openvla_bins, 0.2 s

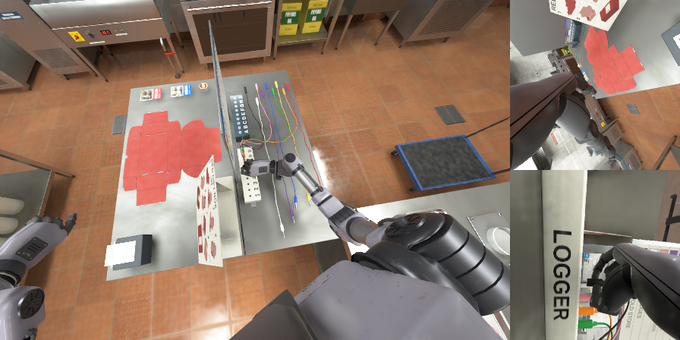R -55 -28 849, -71 -39 59, -71 45 -55, 0, tips 12 36 107, 22 56 109, 5 45 63, -12 43 56, -28 41 51. L -573 160 464, -77 -19 60, -59 57 -57, 71, tips 15 12 123, 26 -104 124, 5 -44 74, -11 -40 66, -27 -37 59. Base. Head -34 69. Camera 843, 0 -36 -93

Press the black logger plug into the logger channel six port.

128 129 131 128 128 128 0 128 128 128 128 128 128 128 128 128 128 128 128 128 128 128 128 128 128 128 128 128 190 128 128 128 128 128 128 128 128 128 128 128 128 128 128 128 128 128 128 128 128
